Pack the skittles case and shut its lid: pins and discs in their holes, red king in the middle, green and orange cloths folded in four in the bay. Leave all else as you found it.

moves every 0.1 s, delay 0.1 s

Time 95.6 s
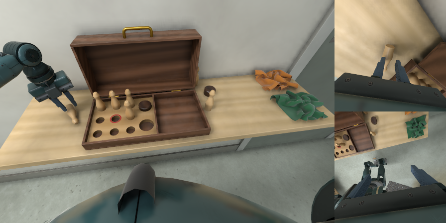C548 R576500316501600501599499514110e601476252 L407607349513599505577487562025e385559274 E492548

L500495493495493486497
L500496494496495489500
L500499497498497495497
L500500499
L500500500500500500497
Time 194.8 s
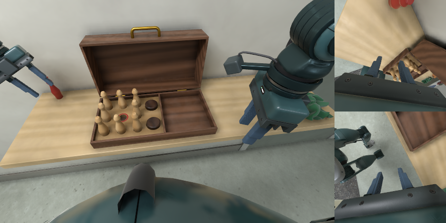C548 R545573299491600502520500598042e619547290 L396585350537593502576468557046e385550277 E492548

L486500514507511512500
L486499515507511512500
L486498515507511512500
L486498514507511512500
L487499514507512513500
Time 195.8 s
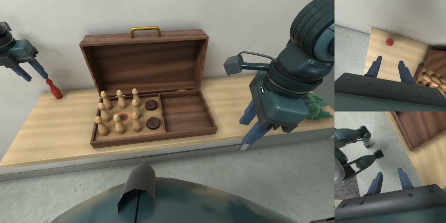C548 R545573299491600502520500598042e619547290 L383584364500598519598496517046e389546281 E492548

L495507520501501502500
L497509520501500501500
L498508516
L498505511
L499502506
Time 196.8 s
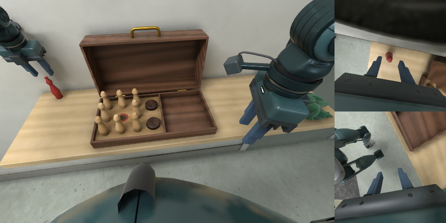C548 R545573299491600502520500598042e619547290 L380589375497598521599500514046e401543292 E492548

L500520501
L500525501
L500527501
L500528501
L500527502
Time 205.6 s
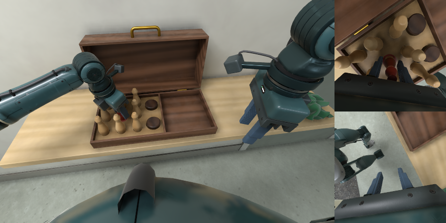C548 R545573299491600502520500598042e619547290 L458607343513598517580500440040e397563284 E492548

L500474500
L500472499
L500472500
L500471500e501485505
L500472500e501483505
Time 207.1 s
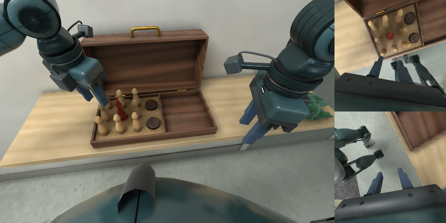C548 R545573299491600502520500598042e619547290 L453573323506599514593500462040e388541281 E492548

hold
hold
hold
B500499500
B501496500
B501492500
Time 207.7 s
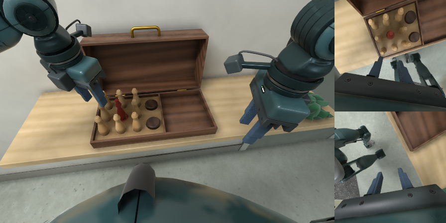C548 R545573299491600502520500598042e619547290 L453573323505599513593500462040e388541281 E492548

B501489500
B501486500
B502484500
B503481500
B503478500
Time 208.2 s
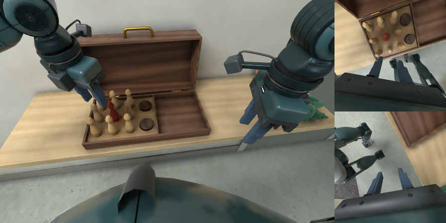C548 R545573299491600502520500598042e619547290 L453573323505599513593500462040e388541281 E492548

B503475500
L501500500 B503473500
B504471500
B504469500
B504467500
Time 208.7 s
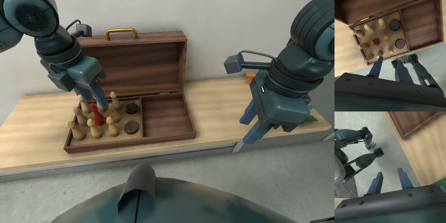C548 R545573299491600502520500598042e619547290 L453573323505599513593500462040e388541281 E492548

B504465500
B505463500
B505462499
B505461499
B505460500
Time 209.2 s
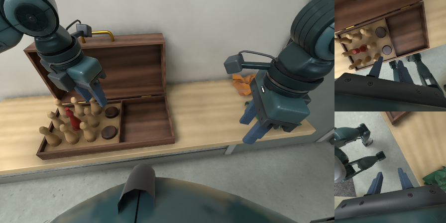C548 R545573299491600502520500598042e619547290 L453573323505599513593500462040e388541281 E492548

B505460500
B505460500
B505459500
B505459500
B505459500
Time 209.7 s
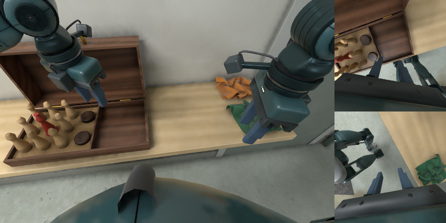C548 R545573299491600502520500598042e619547290 L453573323505599513593500462040e388541281 E492548

B505460500
B505461500
B505462500
B505463500
B505465500
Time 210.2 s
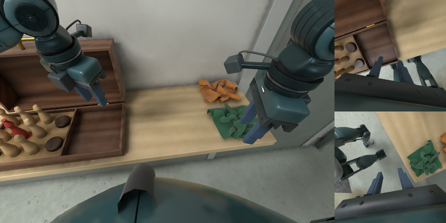C548 R545573299491600502520500598042e618547290 L453573323505599513593500462040e388541281 E492548

B504467500
B504469500
B504470500
B504472500
B503475500
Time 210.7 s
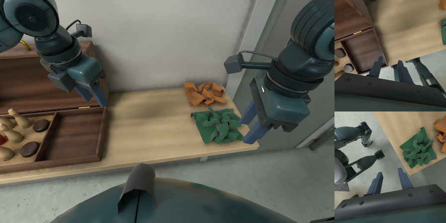C548 R545573299491600502520500598042e618547290 L453573323505599513593500462040e388541281 E492548

B502478499
B502480500
B502483500
B502486500
B502489500
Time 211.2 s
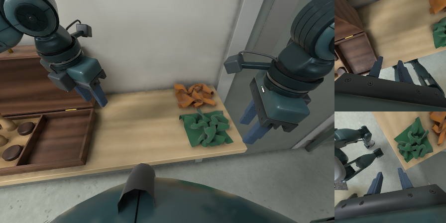C548 R545573299491600502520500598042e618547290 L453573323505599513593500462040e388541281 E492548

B501491500
B501495500
hold
hold
hold
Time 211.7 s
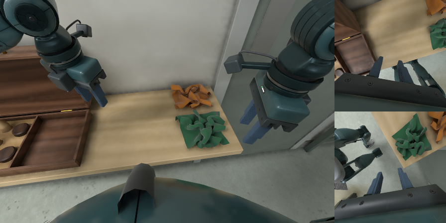C548 R545573299491600502520500598042e619547290 L453573323505599513593500462040e388541281 E492548

hold
hold
E502506
E508519
E513531
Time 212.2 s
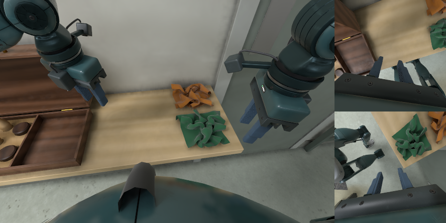C549 R546573299491600502521500598042e619546289 L454572323506599513592500461040e389540282 E493549

E512529
hold
hold
hold
hold
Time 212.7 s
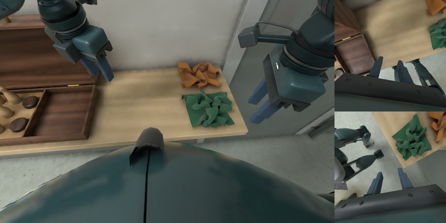C555 R549571299491600502525500597042e621544285 L458570327506599513591500458040e391538288 E495555

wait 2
R501503503500499500494 L506502499500503500496
R503506507500497500500 L513505498500507500500
R505510511500496500500 L521509497499511501500
R506513513500495500500 L527511496499514501500
R506514514500494500500 L529512496499516501500
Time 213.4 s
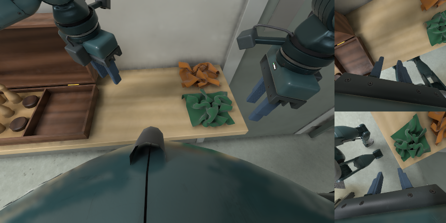C555 R550574303491600502520500598036e623546283 L466574325507599511583500445036e396540292 E495555

R506514514500494500500 L529512495500516501500
R506514515500494499500 L529512495500516501500
R506513515500494499500 L530511496499515501500
R505514515500494500500 L530512496499515500500
R506514515500494500500 L529512495499516500500
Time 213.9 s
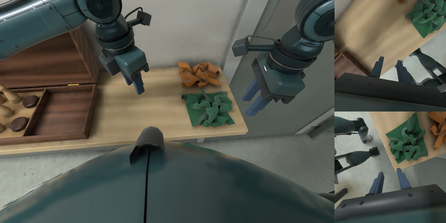C555 R553582311492600500509500600036e623549281 L482580323508599508564501423036e408543300 E495555

R506514514501494500500 L529512495500516501500
R506513514501494500500 L529511496500516501500
R506514515500494500500 L529512496499516501500
R506514515500494500500 L529512495499516500500
R505514514500494500500 L529512495500515500500
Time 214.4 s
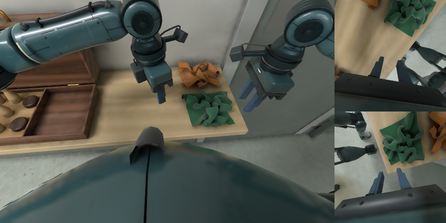C555 R557589318492600500498500600036e623551281 L497586321508600504539501408036e421546305 E495555

R504515512500494500500 L529511496500515501500e527500507
R502516509500496500500 L529512496499516501500
R500517506501498500500 L528512496499515501500
R497519503501499500500 L526513497500513500500
R495519500 L523513498500509500500
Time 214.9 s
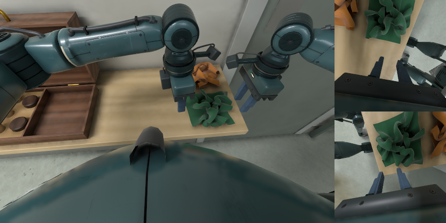C555 R558597323492600500491500600036e622553281 L511592319507600501515500401036e432546307 E495555

R496516499 L520514499500505500500
R497511500 L518515500
R498506500 L517515501
L515515501
L512512501
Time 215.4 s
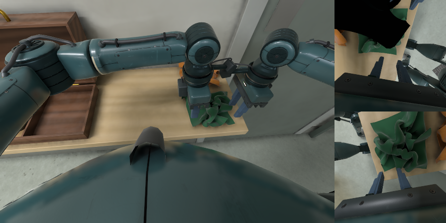C555 R556603323492600500491500600036e622556281 L521600319507600501509500400036e444551308 E495555

L509508500
L505504501
hold
hold
hold
R500504500500498500495 L500503500500500500497
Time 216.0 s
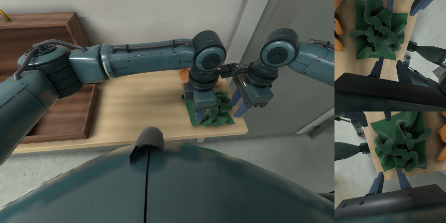C555 R556603323492600500491500600036e622556281 L524603320507600501509500400036e447552307 E495555

R500508499500496499500 L500506500
R499513498500495499500 L500510500
R499515498500493499500 L500512500
R499517499500492500500 L500514500500500501500
R498517499500492500500 L500514500
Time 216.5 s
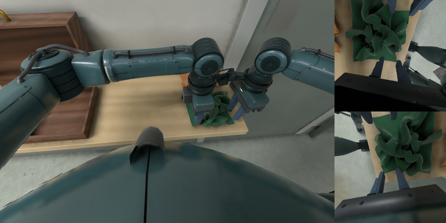C555 R556609322494600499481500598031e621558281 L524608320507600501509500400033e447554307 E495555

R499514499500494499500 L501513501
R499510499500496499500 L500513501
R500505499500498500500 L500511500
L500508500
L500504501500500501500
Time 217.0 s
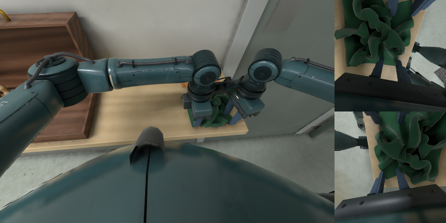C555 R555614322495600499474500597031e620560281 L524614320506600501509500400033e448557306 E495555

L500501500
L500500500500500500500
hold
R500501500
R500502500
L500501500
R500502500 L500502500
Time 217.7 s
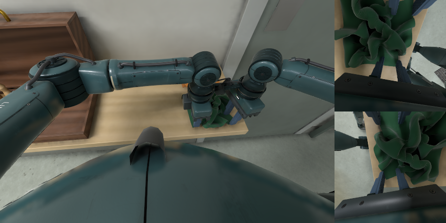C555 R555614322495600499474500597031e620560281 L524614320506600501509500400033e448558306 E495555

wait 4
L500501500
hold
L500501500
hold
hold
R500502500500500500493 L500501500500500500494
R500501500500500500490 L500501500500500500490
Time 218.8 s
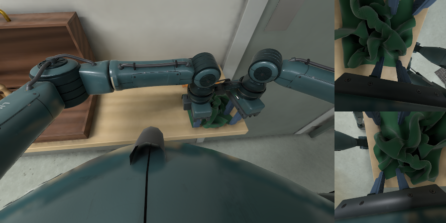C555 R555614322494600499474499597031e621560281 L524615320506600501509500400032e448558306 E495555

hold
R500501499499500500497
R500501499499500500490
hold
R500501500500500500504 L500501500500500500494
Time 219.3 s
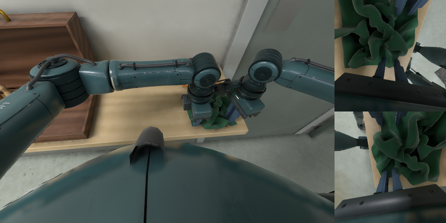C555 R555614322494600499474500597012e621560281 L524615320506600501509500400023e448558306 E495555

hold
hold
hold
R500501500499500500485 L500501501500500500495
hold
hold
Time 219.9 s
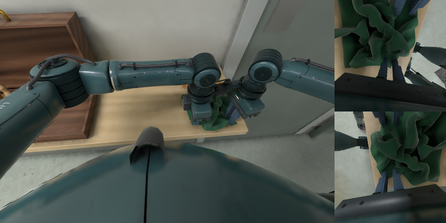C555 R555614322494600499474500597006e620560281 L524615320506600501509500400013e448558306 E495555

hold
hold
hold
L500501500500500500494
L500501500500500500494
hold
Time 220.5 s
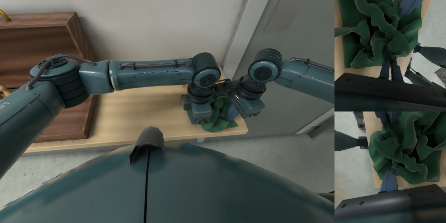C555 R555614322494600499474500597000e620560281 L524615320506600501509501400005e448558306 E495555

hold
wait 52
R501497500
R501493499500500500530
R501491497
R500491493
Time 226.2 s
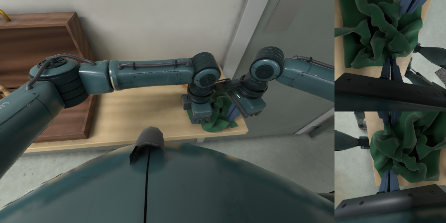C555 R555612321494600499474500597012e621559281 L524615320506600501509501400005e448558306 E495555

R500494492
R500498493
hold
hold
R500500500
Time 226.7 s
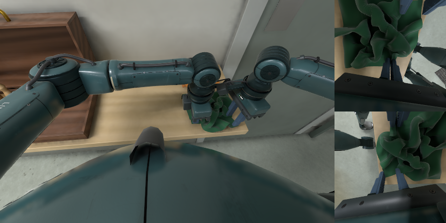C555 R555610318494600499474500597030e622558280 L524615320506600501509501400005e448558306 E495555

hold
R500500500500499500503
R501500500500496499500
R501500500500492499500
R500500500501487500500
R500499499501484500500
R500499499501482499500
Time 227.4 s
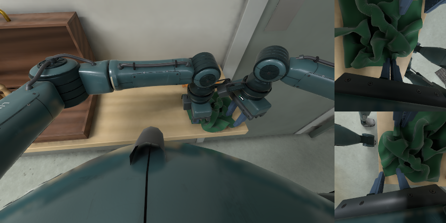C555 R556610318495600499461499592033e622558280 L524615320506600501509501400005e448558306 E495555

R500500499500482499500
R500500499500482500500
R500500499501482500500e500494502
R500499499501482499500
R500499500501482499500
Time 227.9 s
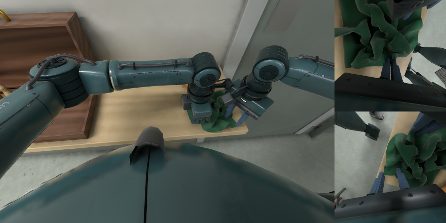C555 R556610317497600499433499574033e622556281 L524615320506600501509501400004e448558306 E495555

R500500500500482500500
R500500499500482500500
R500500499501482499500
R500500499501482499500
R500500500501483500500
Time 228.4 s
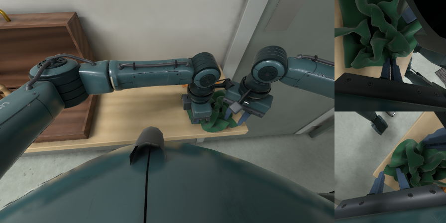C555 R556610317499600499412500548033e621556282 L524615320506600501509501400004e448558306 E495555

R500501500500485500500
R500504499500491500500
R500507499
R500509500
R500509500
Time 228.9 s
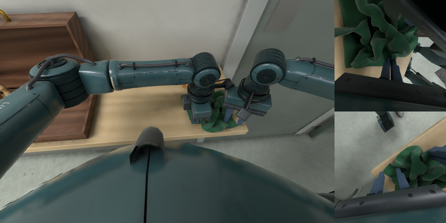C555 R556611317500600500405500532033e621557281 L524615320506600501509501400004e448558306 E495555

R500508500
R500506500
hold
R500501500500500500497
R500500500500500500508
